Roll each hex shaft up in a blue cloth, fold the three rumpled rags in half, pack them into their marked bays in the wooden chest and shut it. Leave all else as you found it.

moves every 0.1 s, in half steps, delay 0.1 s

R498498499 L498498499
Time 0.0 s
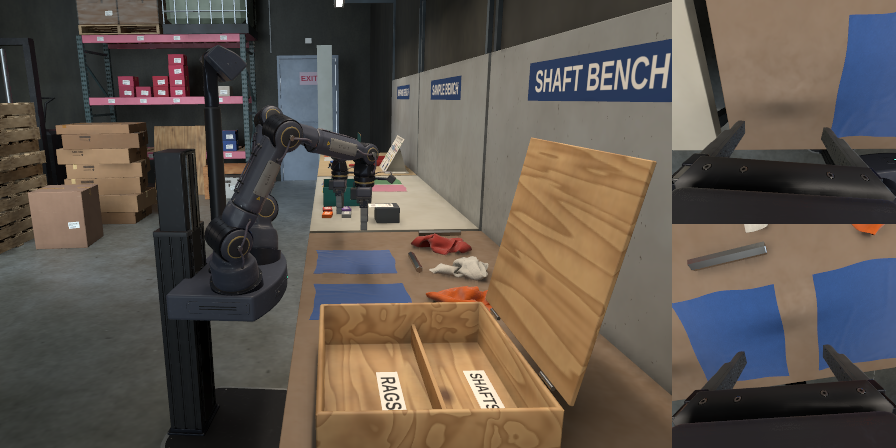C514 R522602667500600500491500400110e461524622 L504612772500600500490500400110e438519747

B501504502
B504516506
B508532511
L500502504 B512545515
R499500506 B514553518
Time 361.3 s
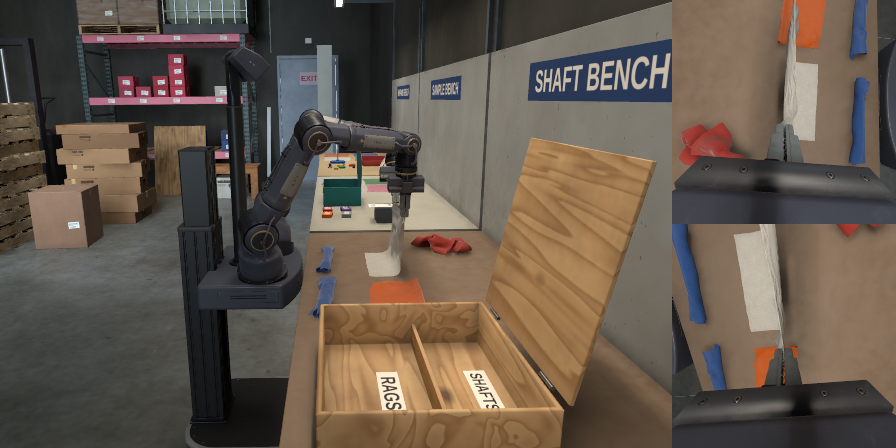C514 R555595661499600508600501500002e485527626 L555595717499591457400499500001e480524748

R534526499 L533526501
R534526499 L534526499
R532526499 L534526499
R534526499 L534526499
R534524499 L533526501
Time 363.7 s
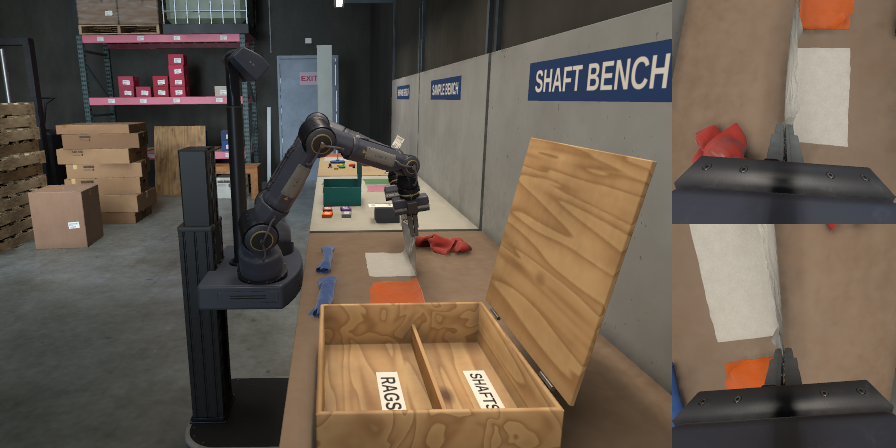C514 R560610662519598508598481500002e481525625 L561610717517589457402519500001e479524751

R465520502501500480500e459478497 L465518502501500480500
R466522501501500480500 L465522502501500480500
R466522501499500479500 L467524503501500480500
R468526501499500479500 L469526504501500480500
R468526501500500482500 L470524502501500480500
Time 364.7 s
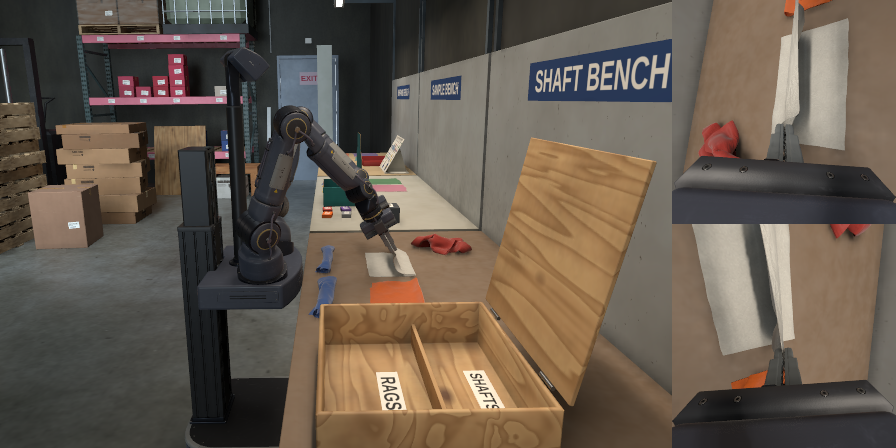C514 R544624663552585508585448500002e466517633 L545623719546578457414551500001e466522765

R481520502500500491500 L482518504501500489500
R481526502499500493500 L484516501500500491500
R481520502500500491500e461518669 L484516501500500491500
R482512500499502488500e454542687 L481520502501500489500
R483514498501502485500e461560673 L479524501500500487500
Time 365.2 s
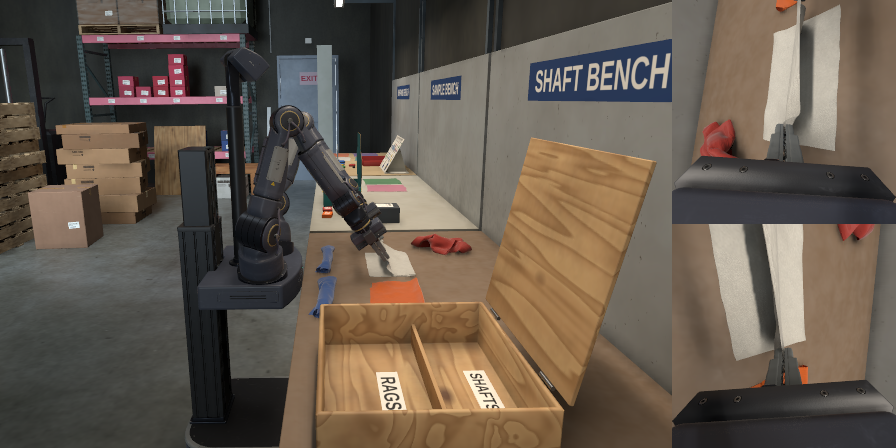C514 R539630664558581509581441500002e458520667 L540629719554573458419559500001e468530780

R485520499499500484500e474574646 L481524502498500486500
R485528499499500484500e486580623 L482528500499500484500
R483532498499500484500 L483532498501500485500e520576562
R482536500501500485500 L482536500501500485500e523572548
R484532496500500487500 L483530498499500488500e518558534
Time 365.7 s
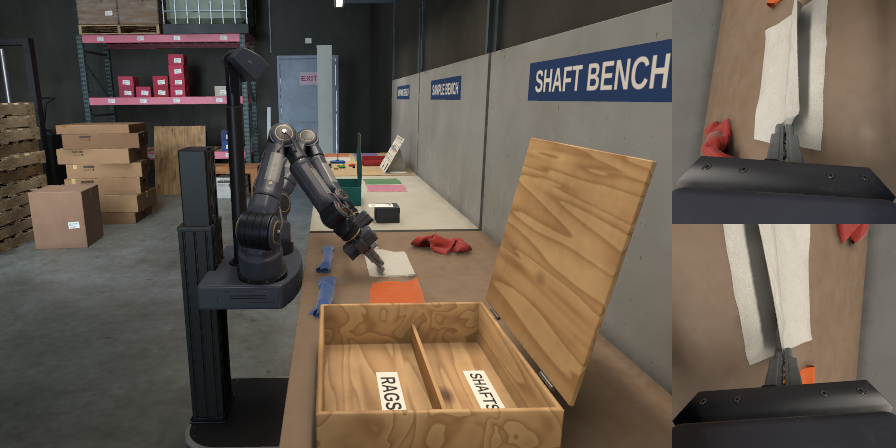C514 R535637664569572508572431500002e454541698 L536636720562566458428569500001e472550799

hold
R496504498
hold
hold
hold
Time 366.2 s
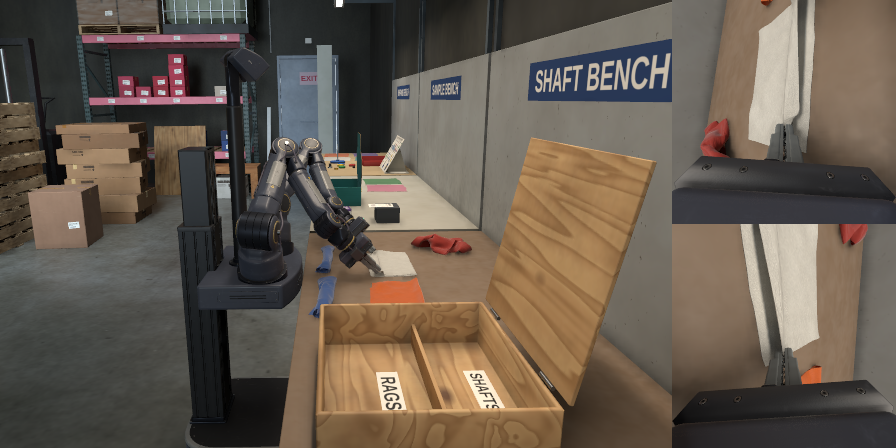C514 R534640664572569508570428500002e454546702 L534639720565563457430572500001e473554801

hold
L499498497
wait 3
R496498498500500500511 L499500497501500498514
hold
R499500497
hold
hold
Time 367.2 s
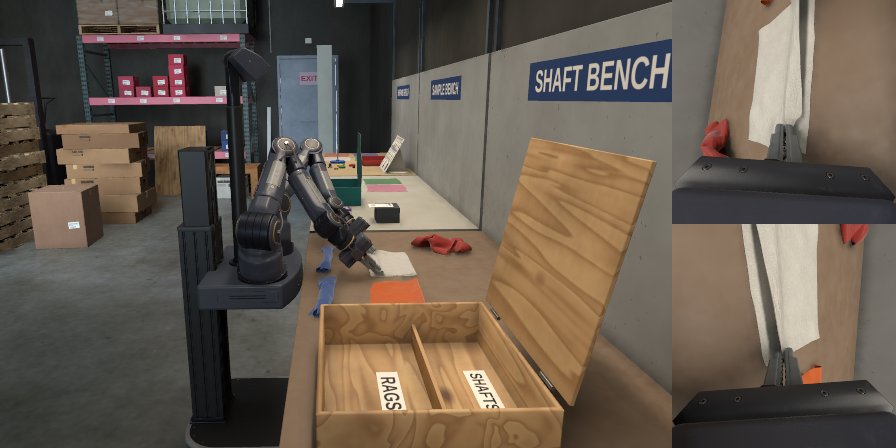C514 R534640664572569508570428500013e454546702 L534640720565563457431572500010e474554801

R498498499
hold
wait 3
R495498497501500503500 L494498499501500503500
R488496496501500507500 L487496504501500507500
R481494493501500512500 L483494507499500511500
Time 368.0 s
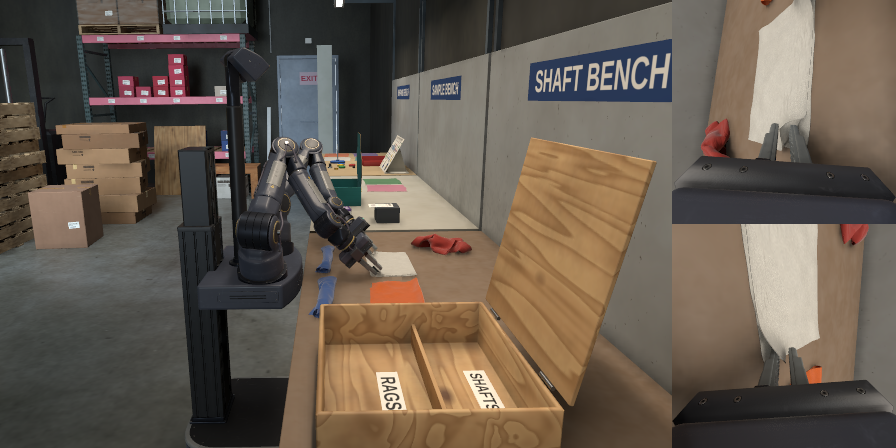C514 R533640664571570508571429500013e454544700 L534639720564564458430571500015e473552800

R479490494501500516500 L481490511500500513500
R479488494500500518500 L479488510501500516500
R477486493501500521500 L477486511500500518500
R475486492500500522500 L479486510500500518500
R480486492500500522500 L485482508500500518500
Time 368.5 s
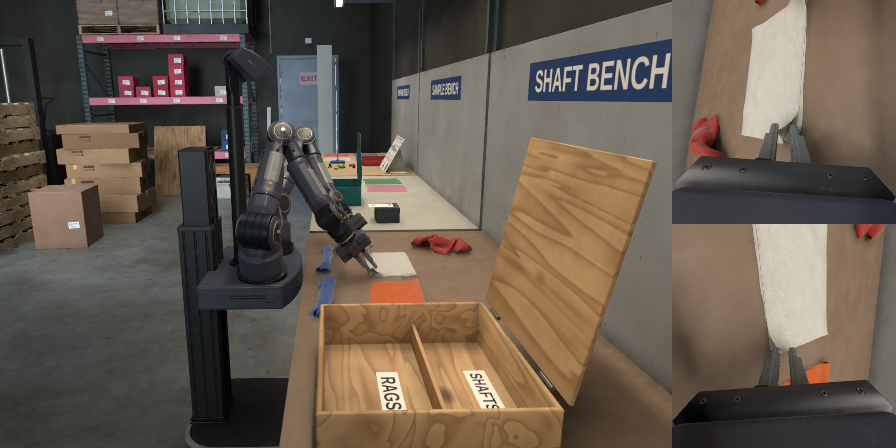C514 R528637662559581508581441500013e454526679 L529637723555572457421561500015e465538792

R481488493501500521500 L488482505501500516500
R489490495501500516500e543452306 L493482505500500513500
R496492498501500512500e547480324 L495486502500500509500
R499486497500500509500e536500346 L497486501501500507500
R500478496499500506500e515506384 L497488501501500507500
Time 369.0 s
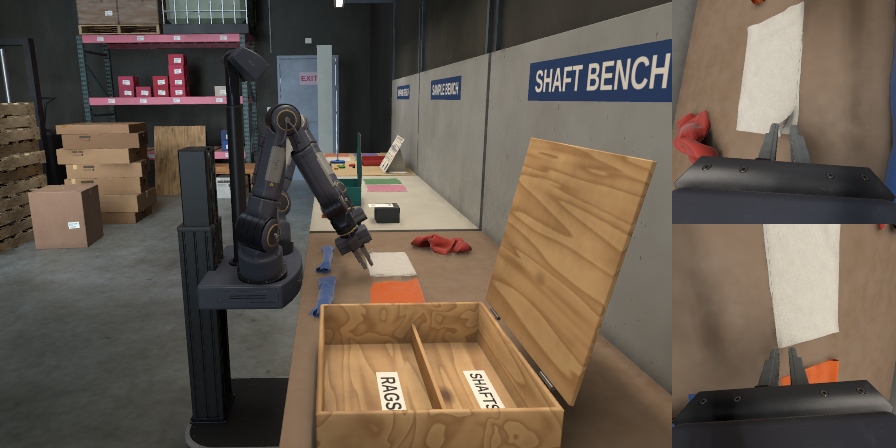C514 R525635661546588508589454500013e463516635 L527633724546578457414551500015e460526778

R498476495499500506500e502506425 L497486501501500507500
R494484499500500509500e501504458 L496486503499500506500
R494480499500500513500 L496478503499500511500
R493470496501500521500 L496464503501500516500
R492470498502500519500 L496466500502500514500
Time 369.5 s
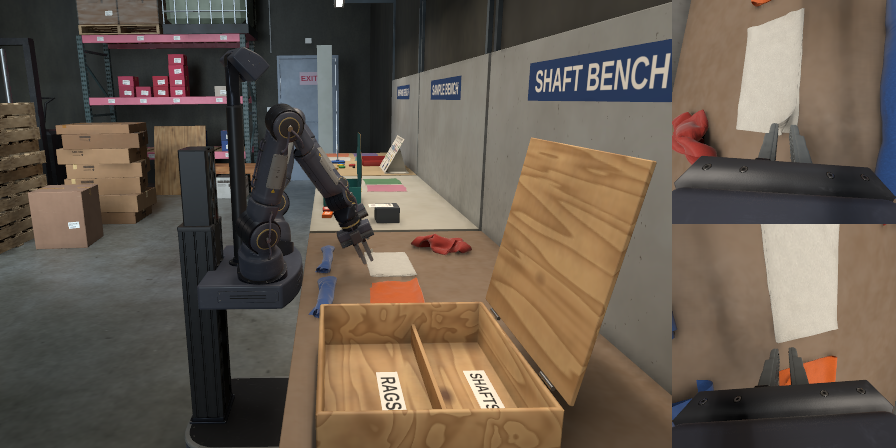C514 R525629660538592508592462500013e462517621 L526629725540581457410544500015e456521769

L495482502
R496496503
R498500499499500502500
hold
hold
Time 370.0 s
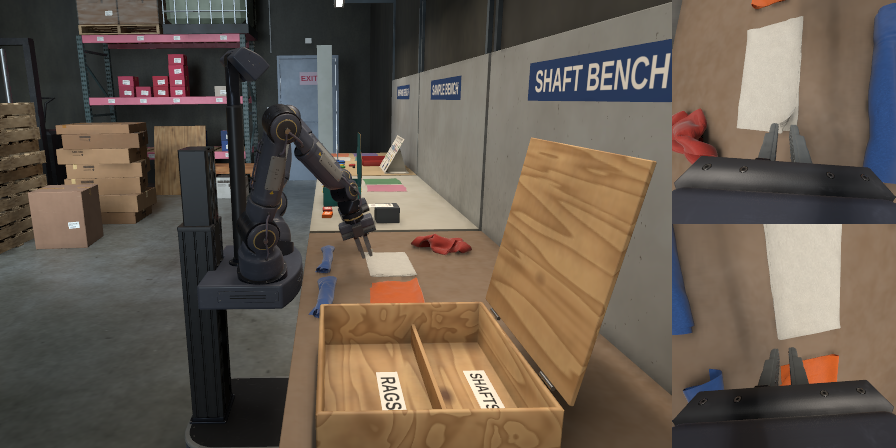C514 R524626660531595508595469500013e461518619 L526626725535583458408539500015e454520768

R500496500502500501517 L501496498500500500525
R505482498510498507500 L512478499504492502500
R513464496517496515500 L525460499504484505500
R519454494521496520500 L533450497506480505500
R518456496523496521500 L535452498508478506500
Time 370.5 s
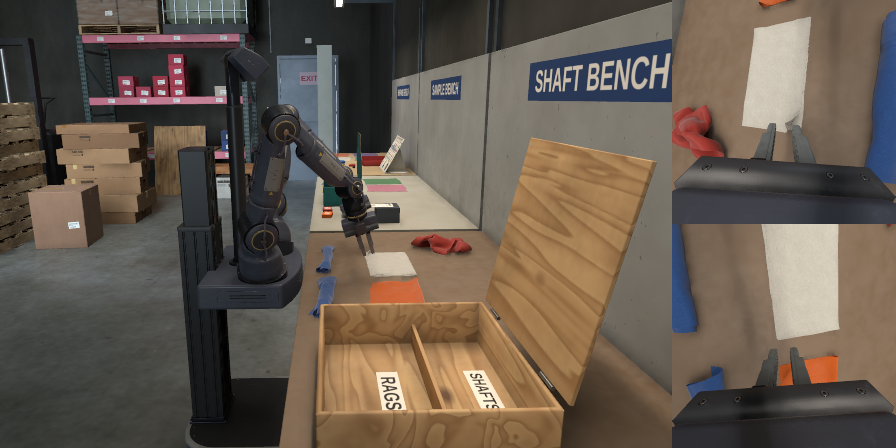C514 R526621659524596516597476499030e460519614 L529620725537585462407537494037e452518765

R515458497523496521500 L539456498509478505500
R515460497523496521500 L542462497507478504500
R514464498523496521500 L543472495506478505500
R512466499524496519500 L547480495506478505500
R512468499527498514500 L550490494506478505500
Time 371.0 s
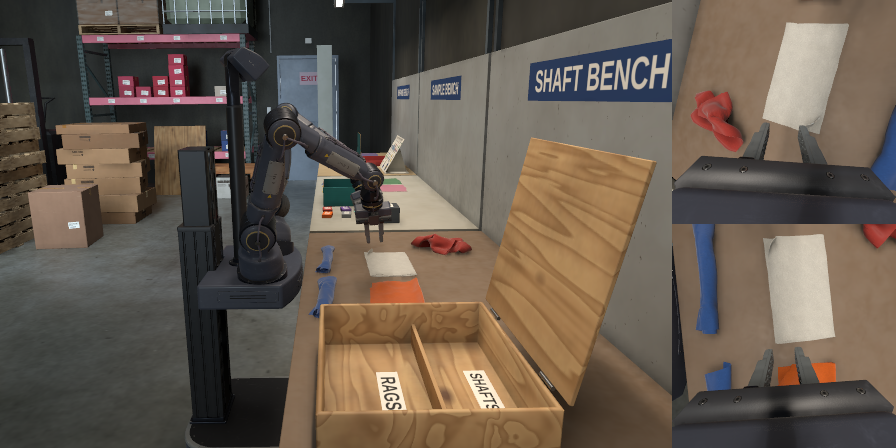C514 R531611659505593536600495499030e464521610 L540611724538589476408533479040e456518761

R513472500528500507500 L551494492504478505500
R513474500528502503500 L552498491503478504500
R513474502530502499500 L557498489502478501500
R513474502530502499500 L565498488502478501500
R513476502530500499500 L565498486501478503500
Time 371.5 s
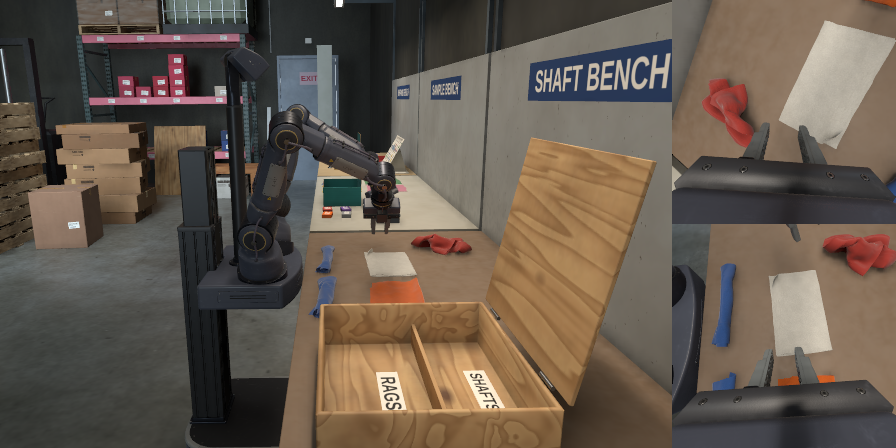C514 R534604659501581558600500498030e465523606 L555610722539591486413531462040e469519753

R513476502530502499500 L571498485501476503500
R511478501530502499500 L573498485499478502500
R508478502530502499500 L576498483500478500500
R507482504530502499500 L578500484502476501500
R507484504530502499500 L582498481501478503500
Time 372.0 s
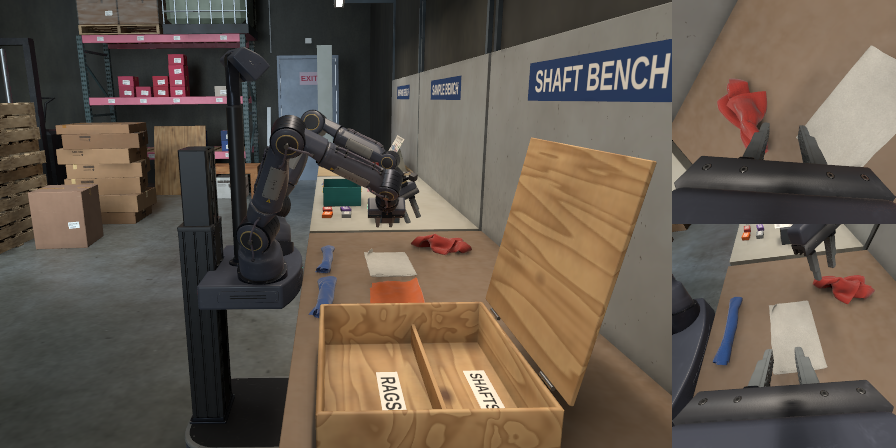C514 R538599659502563578600500497030e468526602 L575610718538592495422529445040e485526741

R505486503528502498500 L579498482501480503500
R504492502516500499500 L551498488500486500500
R499496502
hold
L496498503
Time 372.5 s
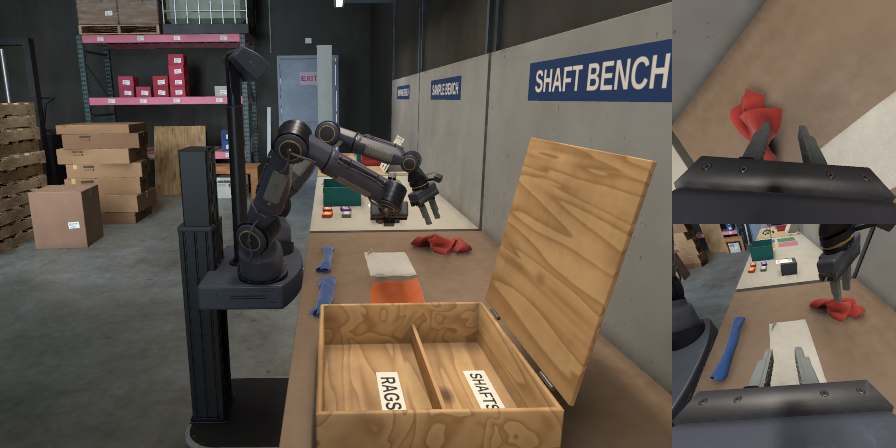C514 R539596660503551586600500497030e470528599 L588610714537593500429528436040e493532735

L499500502
hold
R498500504
L500498504
hold
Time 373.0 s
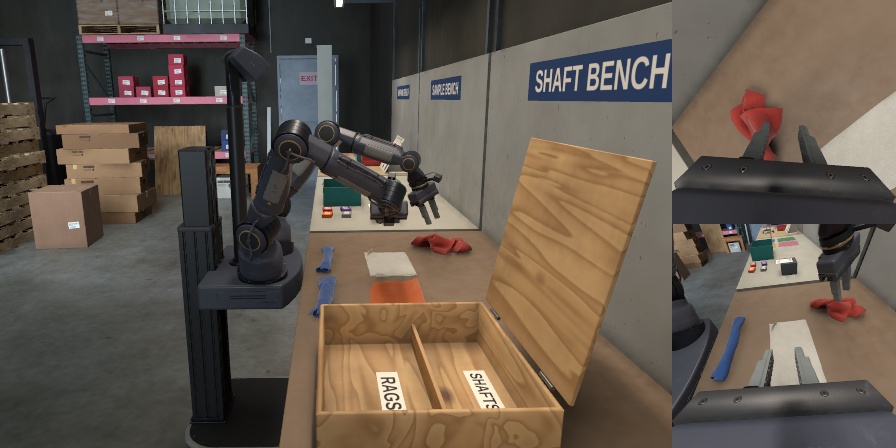C514 R539597660503551586600500497030e470528600 L588610715538593500429529436040e493532735

hold
hold
B500504500
B500517500
B500533499
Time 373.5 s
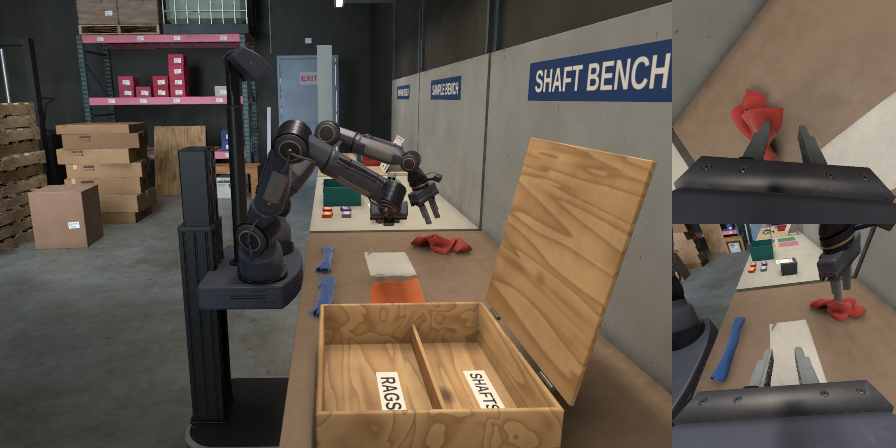C514 R539597662503550586600500497030e470528602 L588610717538593500429529436040e493532738

R497498510500500500500 B500545498
B500549498
B500544499
B500533499
B500516500
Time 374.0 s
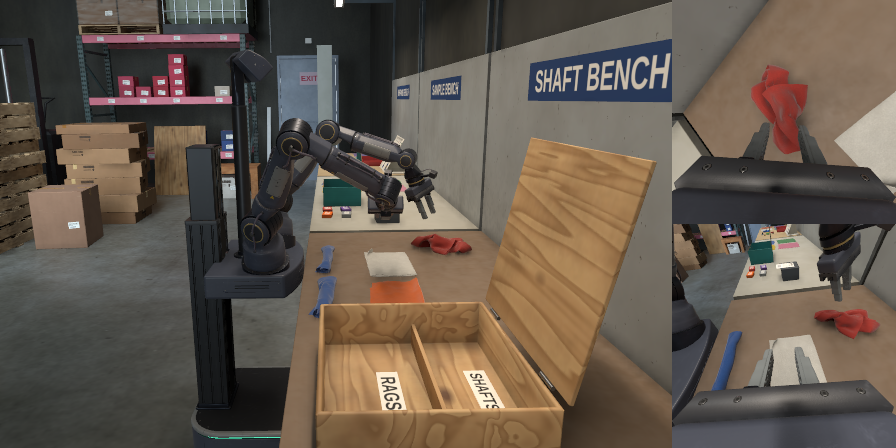C514 R539597685503551586600500496030e470528624 L588610740538593499429528436040e494532759

hold
hold
hold
hold
L504500506489492503497
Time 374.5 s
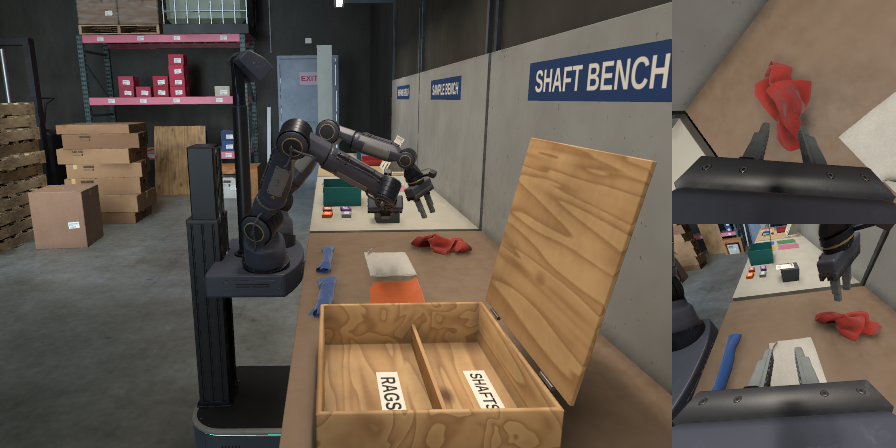C514 R539597685503550586600500496030e470528625 L588610740538593499429529436040e494532760

L507500508479484510500
L510502512473482513500
L511502510474482511500
L511504510474480511500
L510506507474480511500
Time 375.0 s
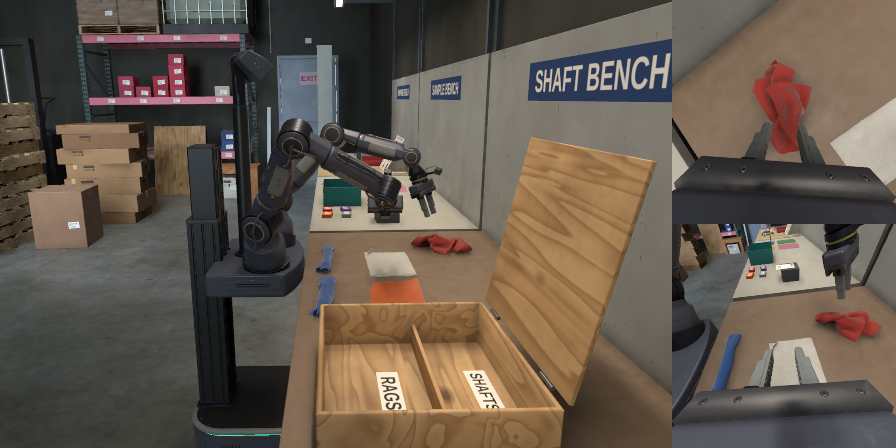C514 R539597685503550586600500496030e470528625 L591611742530594485438507422037e499537766

L509506509472482510500
L511506510472482510500
L510506507474482511500
L511506505474480511500
L510506507474480511500
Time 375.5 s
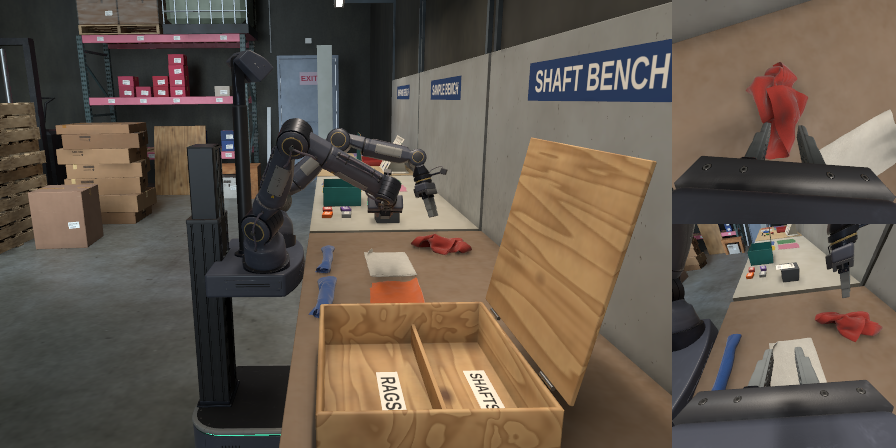C514 R539597685503550586600500496030e469528625 L594613744524591467453481413037e504543772

L512508508474482511500
L512508508474482511500
L511508505474480511500
L510508507474480511500
L511508505474482511500
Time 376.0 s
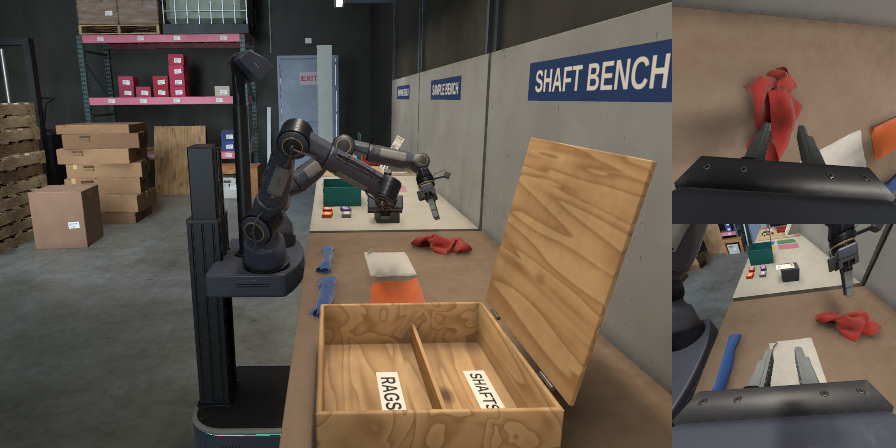C514 R539597685503550586600500496030e469528625 L598615746522584451472457414037e508550778

L512510506474482511500
L511510505474480511500
L510514507474480511500
L512514508474480511500
L512518506474482511500
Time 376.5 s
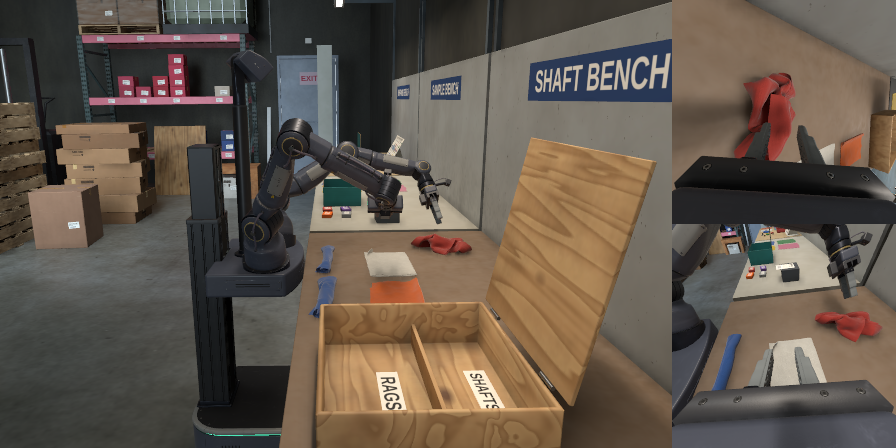C514 R539597685503550586600500496030e469528625 L601619747523573436492436424037e511557784

L512516506474482511500
L511520505474480511500
L512518506475480510500
L510518503474480511500
L511516501475482510500
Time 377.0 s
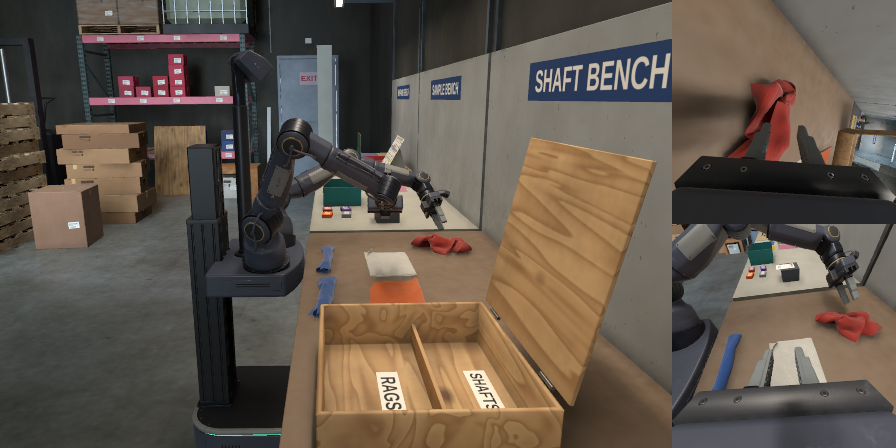C514 R539597685503550586600500496030e469528625 L605624749528560425512420441037e513565790

L510516498480486508500
L508516497488490505500
L507516490
L506516483
L505516478
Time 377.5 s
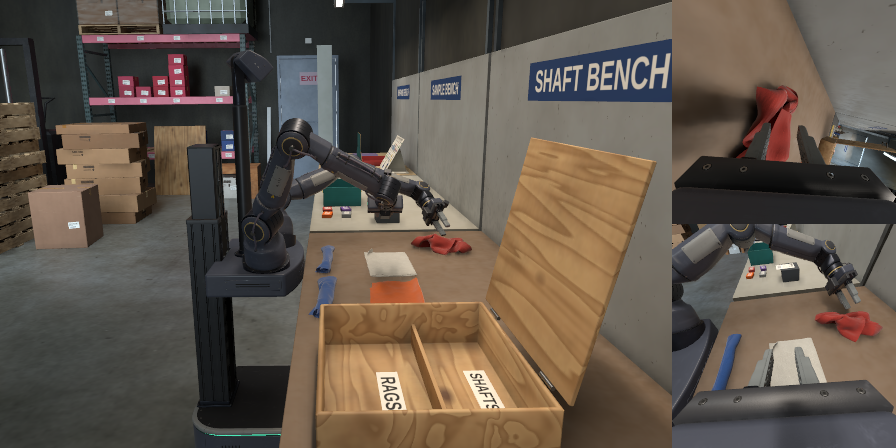C514 R539597685503550586600500496030e469528625 L608629747532553422520415451037e515571791

L503514477
L501508485
hold
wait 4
L496498498
hold
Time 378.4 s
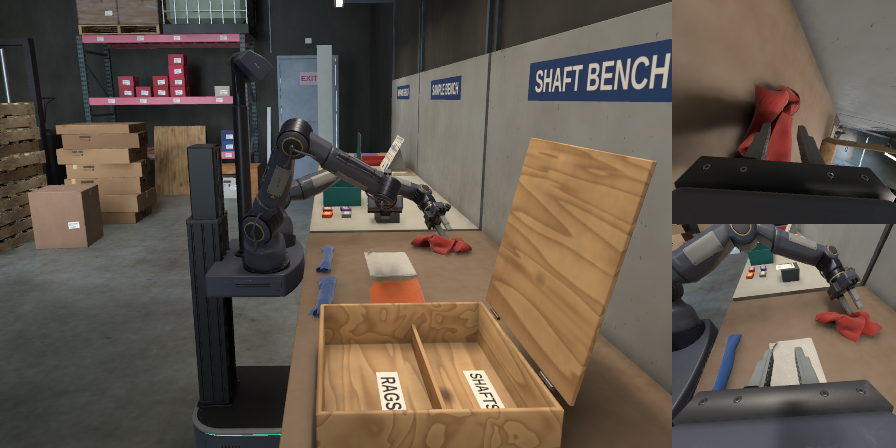C514 R539597685503550586600500496030e469528625 L608631744532553422520415450037e516572789

hold
hold
L498502495
L501506489
L504508484
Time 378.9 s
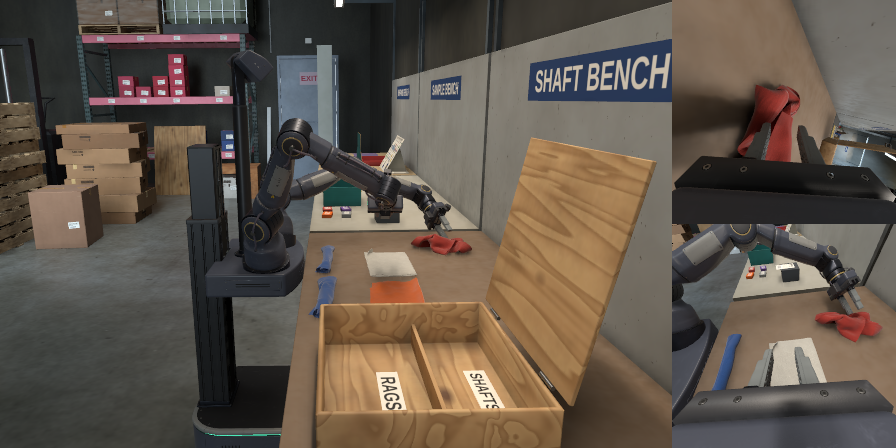C514 R539597685503550586600500496030e469528625 L608632742532553422520415450037e516572789

L505506487
L505506487
L505506487498500499500
L503508486
L503508486
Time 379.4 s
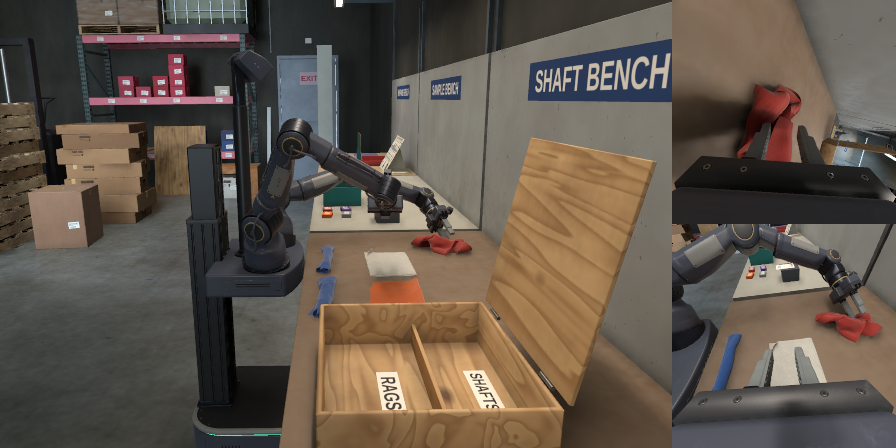C514 R539597685503550586600500496030e469528625 L610634739532553421520415451037e518575787

L505506487
L504506488
L502504492
L499502497
hold
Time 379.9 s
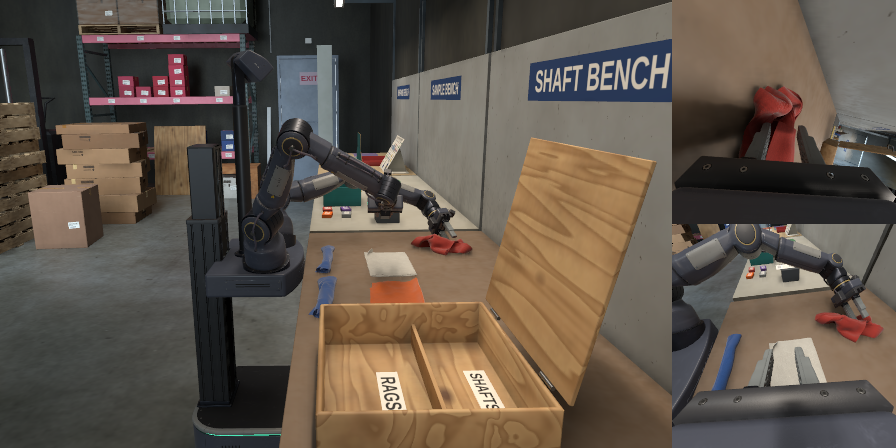C514 R539597685503550586600500496030e469528625 L611636736532553421519415451037e519577785

hold
hold
L498496495
L498494490
L500494487
L500498487
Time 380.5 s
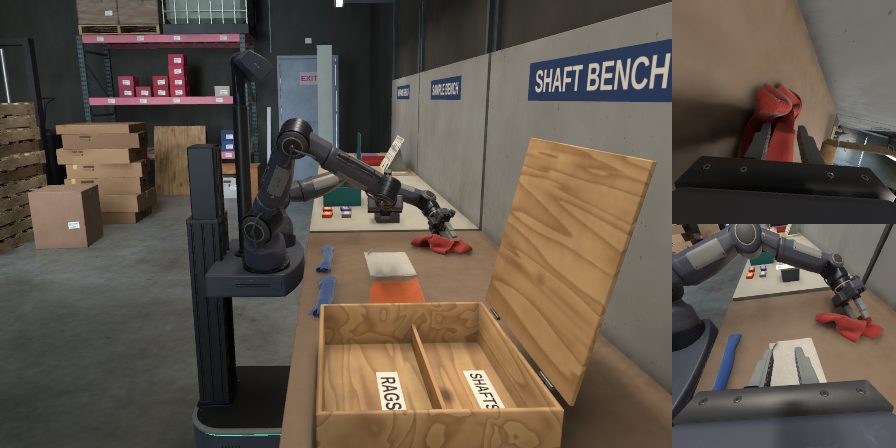C514 R539597685503550586600500496030e469528625 L611635735532553421520415451037e519577784

L500502487
L500504487
hold
hold
hold
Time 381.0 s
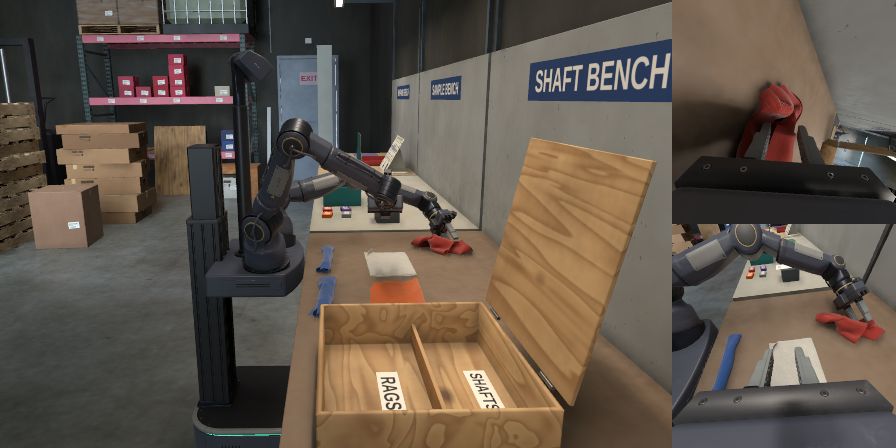C514 R539597685503550586600500496030e469528625 L612636732532553421520415451037e519578783

L496500500
L492500498
L487500498
L487500498
L487500498
L488500496
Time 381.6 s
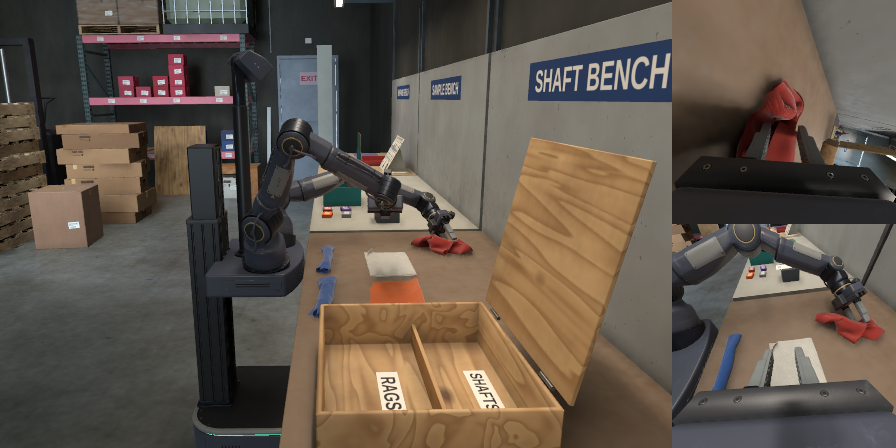C514 R539597685503550586600500496030e469528625 L610637732532553421520415451037e518576784

hold
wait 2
L497498501500500500492
hold
hold
L498498499
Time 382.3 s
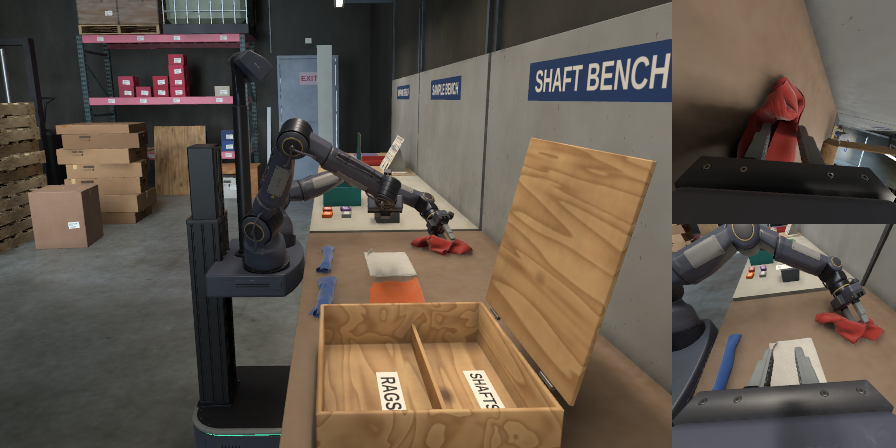C514 R539597685503550586600500496030e469528625 L609637731532553421520415451036e518575784

L498498499500500500492
hold
L497498501500500500492
hold
L497498501500500500494
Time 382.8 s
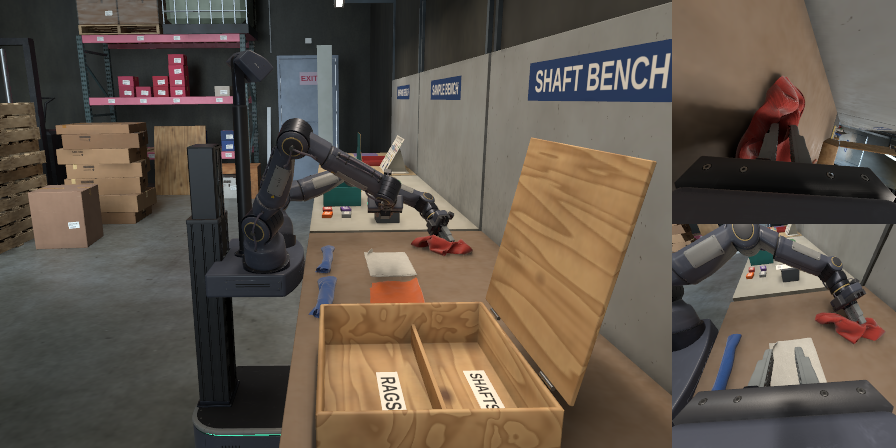C514 R539597685503550586600500496030e469528625 L609637731532553421520415451014e518575784

hold
L498498499500500500497
hold
hold
hold
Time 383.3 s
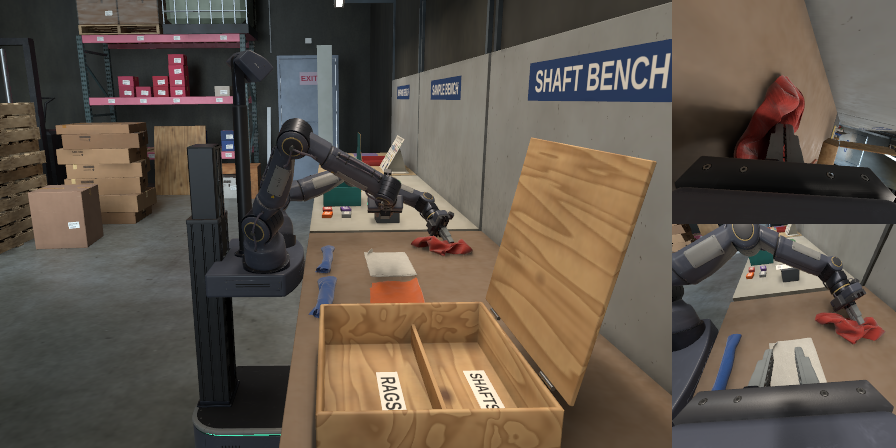C514 R539597685503550586600500496030e469528625 L609637731532553421520415451002e518575784

L497498501500500500497
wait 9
L499484502502498501500
L498470504504498502500
L495458504504498500500
L495460506504496502500
L495456506505496503500
L494452508505496503500
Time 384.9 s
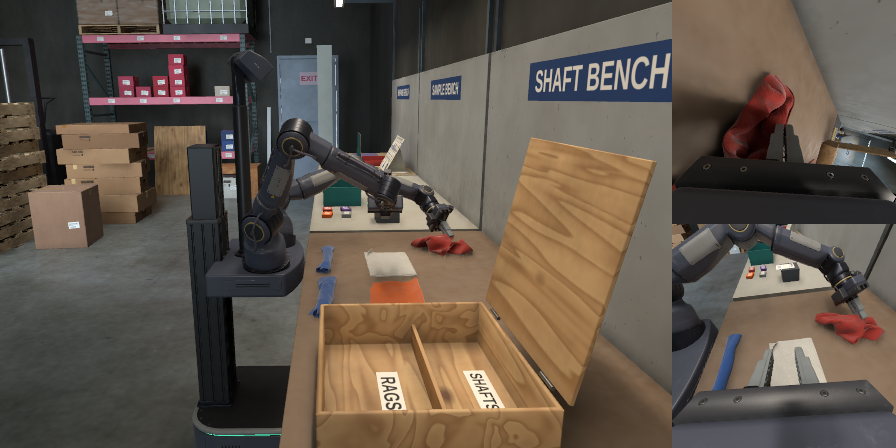C514 R539597685503550586600500496030e469528625 L609629732533556424522417449002e516567784

L491448509505494503500
L491444513507488504500
R496498503503500499500 L489440512509486505500
L487434516509484505500
R497500505503500499500 L484430519508484506500
